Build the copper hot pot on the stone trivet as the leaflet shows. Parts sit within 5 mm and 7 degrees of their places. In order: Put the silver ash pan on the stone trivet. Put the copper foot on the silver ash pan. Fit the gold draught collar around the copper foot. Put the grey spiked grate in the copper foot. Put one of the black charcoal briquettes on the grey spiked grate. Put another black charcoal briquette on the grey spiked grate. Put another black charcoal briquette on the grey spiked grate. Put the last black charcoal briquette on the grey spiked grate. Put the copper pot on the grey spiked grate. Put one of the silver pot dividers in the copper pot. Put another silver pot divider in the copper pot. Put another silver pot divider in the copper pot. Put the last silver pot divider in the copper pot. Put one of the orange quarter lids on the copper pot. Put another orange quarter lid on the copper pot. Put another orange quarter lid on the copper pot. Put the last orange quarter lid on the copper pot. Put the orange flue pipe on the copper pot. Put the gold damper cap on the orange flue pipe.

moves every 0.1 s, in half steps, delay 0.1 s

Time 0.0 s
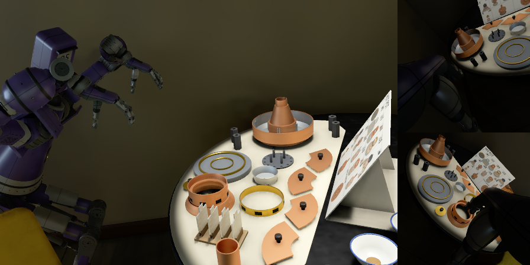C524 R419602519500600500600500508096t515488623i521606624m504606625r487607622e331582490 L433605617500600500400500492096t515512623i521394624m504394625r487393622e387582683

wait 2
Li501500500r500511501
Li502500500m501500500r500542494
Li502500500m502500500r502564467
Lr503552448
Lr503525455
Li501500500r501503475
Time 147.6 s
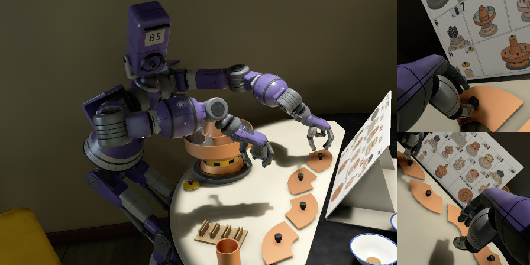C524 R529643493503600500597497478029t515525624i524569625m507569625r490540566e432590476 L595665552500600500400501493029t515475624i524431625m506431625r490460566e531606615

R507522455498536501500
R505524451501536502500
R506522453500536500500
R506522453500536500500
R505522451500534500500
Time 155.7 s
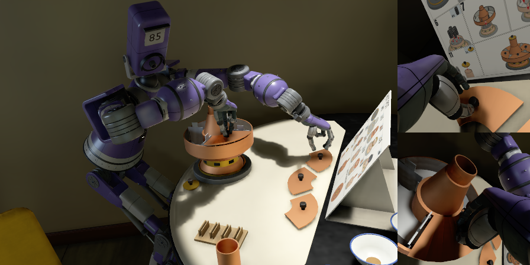C524 R509631538503600494545504589011t514534624i524560625m506562625r490543556e438589478 L595665552501600500400501493029t515475624i524431625m506431625r490460566e531607615

R498502505503500501500 L499536498
R498502505505500502500 L500532500t500496500i500502500m500502500
R499504503508500502500 L500522500t500491500i500507500m500508500
R501504497511500503500t501509497i499495498m500494497 L500508500t500489500i500511500m500512500
R502504495508500502500t501503499i500499499m500498499 L500502500t500495500i500510500m500507500
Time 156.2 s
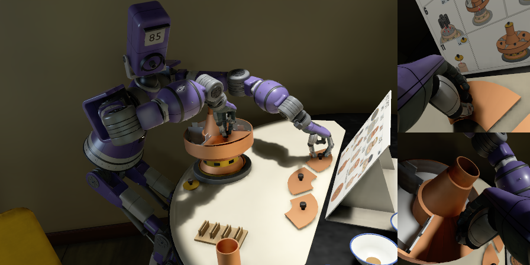C524 R509632540501600499545501589011t514534624i524560625m506561625r490543556e438591478 L595673552499600500400499493019t515469625i524435625m506436625r490460566e530611614

R502504495t501500500i500501500m500501500 Lt500500499i500505500m499500500
R501502497t500499500i500502500m500502500 Lt501493497i499500499m500502498r500500499
Rt500498500i500502500m500502500 Lt501486496i499501499m500504498r500500497
Rt500498500i500502500m500503500 Lt501489498
Rt500496500i500504500m500504500 L500498500t501490497i499504498r500500497
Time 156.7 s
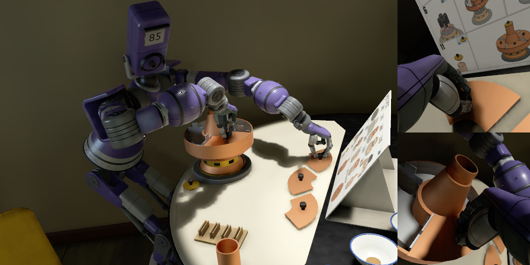C524 R509633539501600501545499589016t514532624i524562625m506564625r490543556e438592478 L595673552499600500400499493013t515466624i524438625m506439625r490460564e530611614

Rm500503500 L497484499t501490497i499505498m500506498r500500497
R500498500t500497500i500503500r500499504 L491464500500502500500
R500484500t500498500i500502500r500498506 L473442501500508500500r500500497
R502468499t500498501m500501501r500497507 L454428500500516500500r500500497
R508456493501504502500r500499505e501478506 L443424500499524498500t501488496i499506498m499507497e511452556
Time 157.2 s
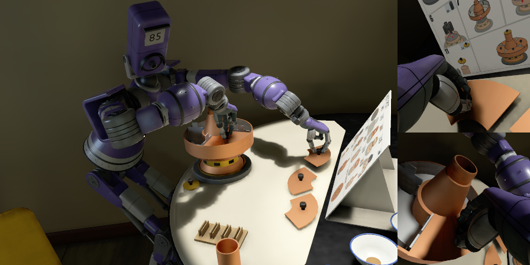C524 R509631539501600501545499589024t514528624i524567625m506567625r490541560e438591478 L591664552500600500400500498012t516466624i523438625m507439625r490460560e532605620

R514454483501508502500t501498500i500502500m500502500r500500504e501476506 L436426500500530500500t501486496i499507498r500499497e506448556
R520468475500516500500i500502501r500500503e497482504 L435432502500532500500t501486495m499508496
R529482465500526500500 L436432501500536500500
R531500462500532500500t500499500 L438436500499536503500r500499499
R531512462499536498500 L440436499498536501500
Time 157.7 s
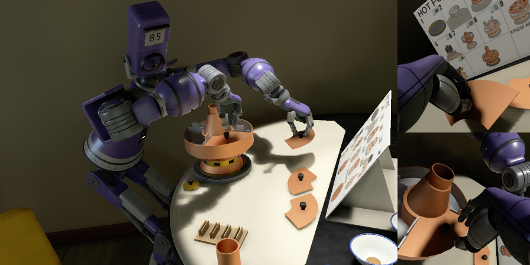C524 R514622533500600502556498583029t515525624i524569626m506569625r490540566e437587479 L575646552501600499403501524011t516465624i524439625m506439625r490459557e533595633

R531520462499536498500 L440436499500536500500
R529522465500536500500 L443440500500536500500t500486495m500507497r500499499
R530524467500536500500 L445442501498536501500e492470527
R528526468500536500500 L445442501498536501500
R528526468500536500500e501494502 L445440501498536501500
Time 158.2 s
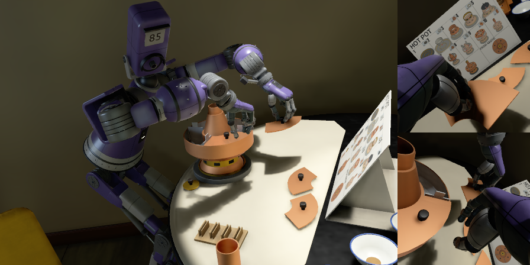C524 R523628522501600502583498556029t515525624i524569626m506569625r490540566e436587478 L558627552501600498419502558011t515465624i524439625m506439625r490457555e532587644

R526526469497536499500e502488503 L448444502500536500500
R526526469497536499500 L447444500500536500500
R525526470500536500500 L447444500499536503500
R525526470500536500500 L447442500499536503500
R525526470500534500500 L450444501498536501500
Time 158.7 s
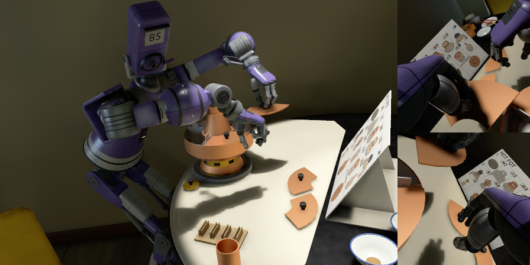C524 R530636514501600501597499524029t515525624i524569626m506569625r490540566e438586479 L543611552500600497443503582011t515465624i524439625m506439625r490457555e530582647

R525524472500534500500 L450450501498536501500
R526526469500538500500 L447452500500536500500
R525526470497538499500e522494511 L447464500500536500500
R525526470497536499500e525496511 L447478500498538501500
R525524472500536500500e525498511 L445490501498538501500
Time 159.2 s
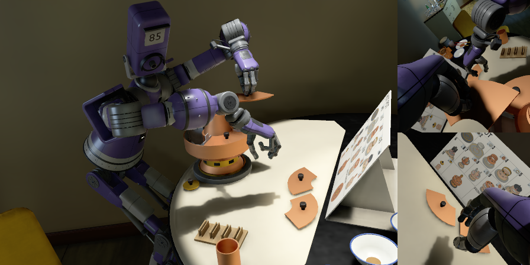C524 R537643505501600500599499490029t515525624i524569626m506569625r490540566e443586481 L528599552499600496475504597011t515465624i524439625m506439625r490457555e529581647

R525526472500536500500 L447494500498536501500
R526526469500536500500 L447498500499536503500t499487496
R527528466500536500500 L444500499499536503500e503506489
R525528467500536500500 L443500500498536501500e501500486
R526526469500536500500 L443498500498536501500
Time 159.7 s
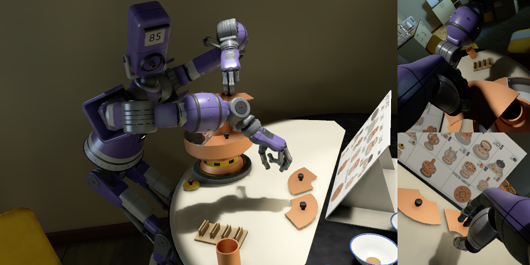C524 R544650497500600501590500457029t515525624i524569626m506569625r490540566e452588485 L513598552497600495510505599012t514466624i523439625m506439625r490457555e530582644

R528526468498534501500 L443498500501536502500
R531530466498536501500 L438500500501538502500
R530530464499536498500 L438500500498536501500
R532532463499536498500e545520532 L436504501498536501500
R532532463500532500500e545522535 L438518500501534502500
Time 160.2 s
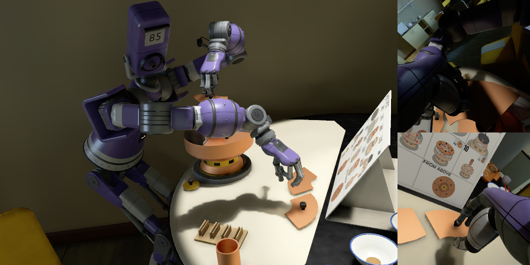C524 R552658487500600501570500429029t515525624i524569626m506569625r490540566e463593492 L496598552495600496544506590012t514466624i523439625m506439625r490457555e531585637

R530530464498530501500 L443538500501530502500
R525526470498520501500 L452566500499524503500e508536486
R519516480499510498500 L459586500498518501500e510544494
R508508491 L465594499500514500500e510550497
L469590499501510502500e507546496
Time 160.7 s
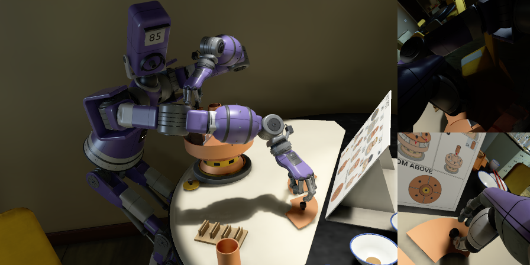C524 R559664480500600501555501417029t515525624i524569626m506569625r490540566e471598498 L483612553494600497563506578012t514466624i523439625m506439625r490457555e533592633

L479566500
L487546501
R500500500 L494522501
L498506501t501486496
hold
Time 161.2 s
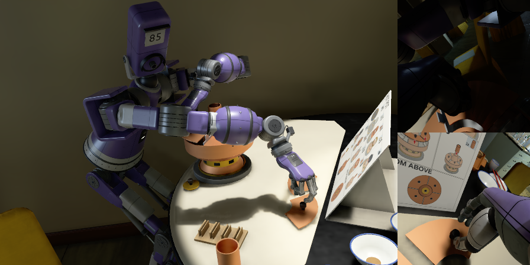C524 R559665480500600500555500416029t515525624i524569626m506569625r490540566e471599498 L478628553493600498566506575012t514466624i523439625m506439625r490457555e534600633

hold
L504502500
L507508501498502501500
L510510501499502503500
L508508502
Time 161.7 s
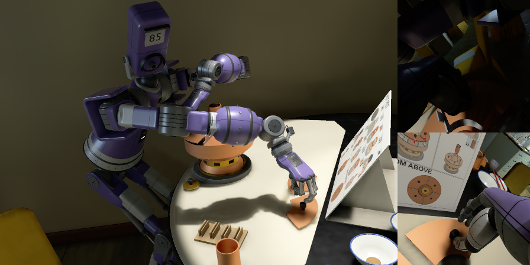C524 R559665480500600500555500416029t515525624i524569626m506569625r490540566e471599498 L479630553492600497567507574011t514466624i523439625m506439625r490457555e534602634

L508508502
L508508502500502500500
L509504504
L509502504
L508502502501500497500
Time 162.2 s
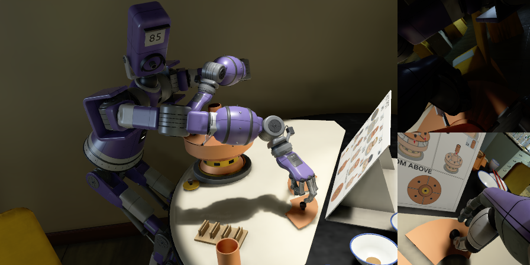C524 R559665480500600500555500416029t515525624i524569626m506569625r490540566e471599498 L481631554491600498567508574011t514466624i523439625m506439625r490457555e534604635

L505502502502500495500
L500504500502500492500
L497506499503498489500t501490497i499505499m500506498
L496506497502498492500t500497499i500502499m500502499
L496504497503500496500t500501500i500499500m500499500
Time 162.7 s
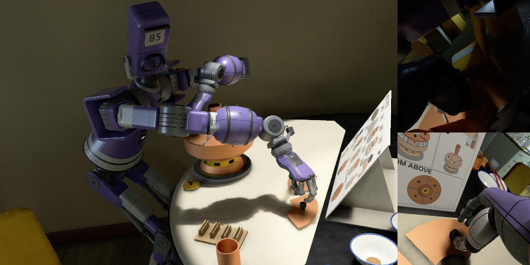C524 R559665480500600500555500416029t515525624i524569626m506569625r490540566e471599498 L482633554498600499567502574012t515466624i524439625m506439625r490457555e534602634

L497502499t500501500
R500502500 Lt500502500i500498500m500498500
R500514500 Lt500502500i500497500m500498500
R501528502 Lt500507500i500494500m500494500r500501502
R501534502 Lt500506500i500496500r500501505
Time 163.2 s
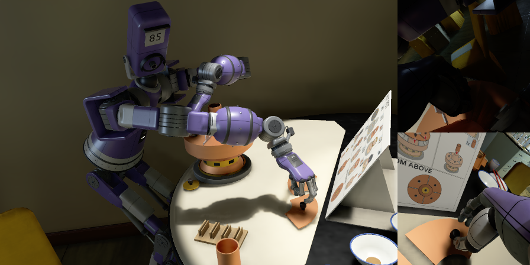C524 R559667480500600500555500417029t515525624i524569626m506569625r490540566e472601499 L481633554499600500567500574018t514469624i524436625m506436625r490457555e534601633

R500532500t500502500i500496499m500498500 L500498500m500497500r500501506
R500520500t500508500i500490499m500493500 L500482500r500501505
R500510500t500511500i500488499m500489500 L503462501t501500500m501500500r500501505
Rt500504500i500498500m500497500 L509436504r500501504e496462500
Rt500503499i499500500r500500499 L519414505500498500500t501501500i500499500m500499500r500501503e495450507
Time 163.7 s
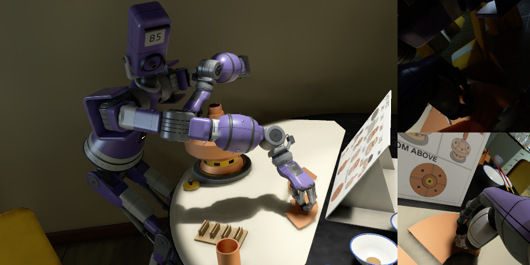C524 R559673480500600500555500416014t515532624i524560625m506562625r490540566e472604499 L482627554499600500567500574027t515474624i524433625m506432625r490459563e534597633

Rt501508497i499499499m500499498r500500497 L528402509500492500500t500501500m500499500
Rt501506498i499498499m500499499 L536406512500488500500r500500501
Rt501506499i499496499m500496499r500500497 L553430516500482500500
R500498500t500506498i499495499m500496499r500500497 L566456520500474500500
R499484503t500507498 L576480524500470500500
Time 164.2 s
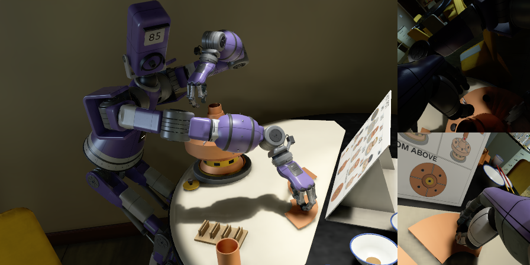C524 R559673480500600500555500417013t515534623i523562625m506563624r490540563e472603499 L491605557499600500560501580029t515475624i524432625m506431625r490460566e532588637

R497466511t501508498i500494499m500495499r500500497 L581494526500466500500e495498556
R490444531498496501500r500501497 L583502525500462500500
R481430552498490501500t501509497e478442485 L578508525499462498500
R475426565500486500500t501511497i499494498m500495498r500501498 L575526522501464497500
R472432573502484499500t501513496m500494497r500501498 L572544522502466499500
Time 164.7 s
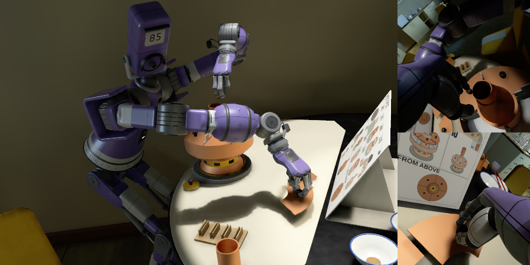C524 R556659488501600499559499419012t515534624i524560625m506562625r490541558e467592496 L515604564499600499528501596029t515475624i524432625m506431625r490460566e531589654

R472432577502480499500 L572556522500466500500
R472432577500480500500t501514495i498493497m500493497r500501499 L570562523499466498500
R471430578500478500500t501514496r500501499e480448502 L570566523501468497500e490524540
R471430578500478500500 L570566523502468499500e490520535
R471432576500478500500 L570566523500468500500
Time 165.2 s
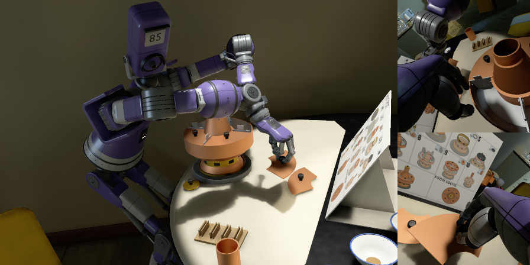C524 R549641509502600499573498432011t515534624i524560625m506561625r490543556e461579495 L535621570500600500496500600029t515475624i524432625m506431625r490460566e529597665

R471432578502476499500 L575570522499468498500
R471432578502476499500e484478500 L575570522499472498500
R471434578502476499500e494490501 L569564521499476498500
R470442581501474497500e501500502 L553550516502484499500
R468452587499474498500e507496508 L534532511502492499500
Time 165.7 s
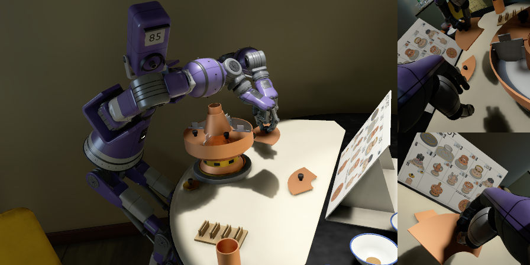C524 R541624529504600500585497448011t515534624i523560625m506561625r490543556e458573495 L552637575500600499472501596029t515475624i524432625m506431625r490460566e527604669

R466470590500474500500e508488514 L516516505
R464486596502474499500e511484519
R464502599502474499500e521502518
R464512596502476499500e531516519
R471532583502482499500
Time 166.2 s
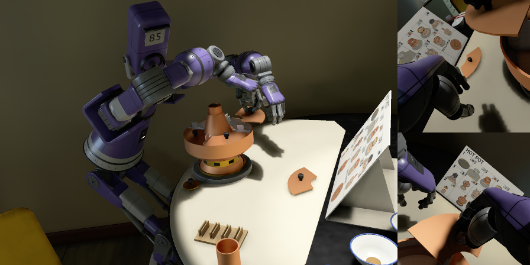C524 R531618557506600501596495473011t515534624i523560625m506561625r490543556e463573500 L557642577500600500468500595029t515475624i524432625m506431625r490460566e527605670

R478548563502488499500
R487548537
R494538517500498500500
R497522506500498500500
hold
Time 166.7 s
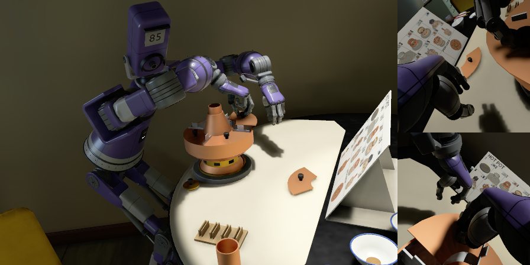C524 R527628569506600502598494480011t515534624i523560625m506561625r490543556e468577503 L557642577500600500468500595029t515475624i524432625m506431625r490460566e527605670

hold
hold
R497502499
R492506498502502499500
R489508497
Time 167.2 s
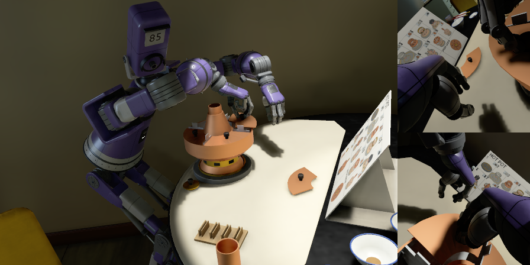C524 R526629569507600503598494480011t515534624i523560625m506561625r490543556e468577502 L557642577500600500468500595029t515475624i524432625m506431625r490460566e527605670

R490506499
R492506498
R492506498
R492504498
R492502498
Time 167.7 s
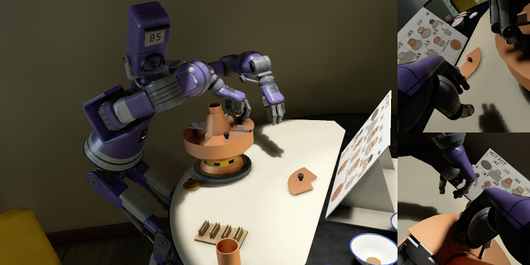C524 R523631568507600503598494480011t515534624i523560625m506561625r490543556e467578501 L557642577500600500468500595029t515475624i524432625m506431625r490460566e527605670

R492502498
R495504498497500504500
R499504498496500509500
R503506501496500514500t501511497i499495499m499494498
R504506503t500503499i500498499m500498499
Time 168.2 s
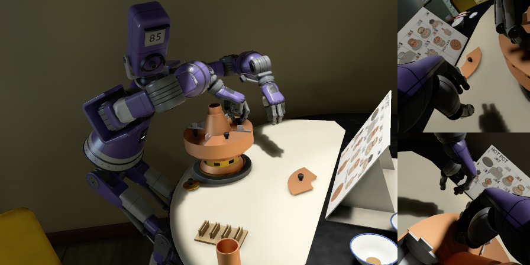C524 R522632568501600501598499480012t515534624i524560625m506562625r490543556e468578502 L557642577500600500468500595029t515475624i524432625m506431625r490460566e527605670

R504504503t500499500i500500499m500501500
R503502501t500498500i500501500
Rt500498500i500502500m500502500
Rt500498500i500503500m500503500 L500500500
Rt500495500i500505500m500505500r500499502
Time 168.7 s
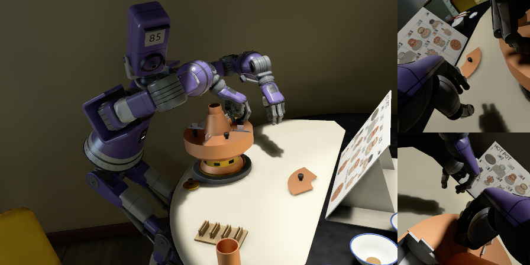C524 R523633568500600501598500480016t515531624i524562625m506563625r490543556e469578503 L557642577500600500468500595029t515475624i524432625m506431625r490460566e527605670

Ri500505500r500499505
R500496500i500504501m500502500r500499505
R500482500r500499506
R501462497r500499505e490476503
R499434494r500499504e480462502
